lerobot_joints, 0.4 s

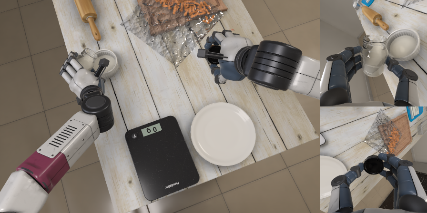R joints 139 46 87 101 86 83 -103, 677 -218 225, 59 3 -81, 76 -38 54, 43, tips 0 -31 144, 23 20 146, 0 30 146, -23 19 146. L joints 138 15 46 85 52 48 -43, 841 125 93, 87 8 -49, -34 -61 -71, 52, tips 0 35 144, 23 -35 146, 0 -34 146, -23 -33 146. Torso joints 119. Camera 407 28 830, 30 -10 -95, -35 -94 -1
{"right_j1.pos": 138.7, "right_j2.pos": 45.8, "right_j3.pos": 87.2, "right_j4.pos": 100.5, "right_j5.pos": 86.2, "right_j6.pos": 82.9, "right_j7.pos": -103.0, "right_grip.pos": 34, "right_thumb_x.pos": 0.0, "right_thumb_y.pos": -30.6, "right_thumb_z.pos": 144.2, "right_index_x.pos": 23.0, "right_index_y.pos": 19.6, "right_index_z.pos": 146.0, "right_middle_x.pos": 0.0, "right_middle_y.pos": 30.1, "right_middle_z.pos": 146.3, "right_ring_x.pos": -23.0, "right_ring_y.pos": 19.2, "right_ring_z.pos": 146.1, "left_j1.pos": 137.8, "left_j2.pos": 15.1, "left_j3.pos": 46.2, "left_j4.pos": 85.2, "left_j5.pos": 51.9, "left_j6.pos": 47.7, "left_j7.pos": -42.9, "left_grip.pos": 41, "left_thumb_x.pos": 0.0, "left_thumb_y.pos": 35.3, "left_thumb_z.pos": 144.3, "left_index_x.pos": 23.0, "left_index_y.pos": -35.0, "left_index_z.pos": 146.3, "left_middle_x.pos": 0.0, "left_middle_y.pos": -34.1, "left_middle_z.pos": 146.3, "left_ring_x.pos": -23.0, "left_ring_y.pos": -33.1, "left_ring_z.pos": 146.3, "t1.pos": 119.0}

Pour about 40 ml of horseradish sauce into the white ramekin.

{"right_j1.pos": 138.7, "right_j2.pos": 45.9, "right_j3.pos": 87.2, "right_j4.pos": 100.6, "right_j5.pos": 86.2, "right_j6.pos": 82.9, "right_j7.pos": -102.9, "right_grip.pos": 22, "right_thumb_x.pos": 0.0, "right_thumb_y.pos": 0.5, "right_thumb_z.pos": 133.1, "right_index_x.pos": 23.0, "right_index_y.pos": 2.9, "right_index_z.pos": 140.0, "right_middle_x.pos": 0.0, "right_middle_y.pos": 9.2, "right_middle_z.pos": 140.4, "right_ring_x.pos": -23.0, "right_ring_y.pos": 2.6, "right_ring_z.pos": 140.0, "left_j1.pos": 136.3, "left_j2.pos": 19.9, "left_j3.pos": 49.6, "left_j4.pos": 88.6, "left_j5.pos": 43.8, "left_j6.pos": 45.3, "left_j7.pos": -32.0, "left_grip.pos": 29, "left_thumb_x.pos": 0.0, "left_thumb_y.pos": 2.2, "left_thumb_z.pos": 133.0, "left_index_x.pos": 23.0, "left_index_y.pos": -17.1, "left_index_z.pos": 142.8, "left_middle_x.pos": 0.0, "left_middle_y.pos": -16.1, "left_middle_z.pos": 142.4, "left_ring_x.pos": -23.0, "left_ring_y.pos": -14.4, "left_ring_z.pos": 142.3, "t1.pos": 119.1}
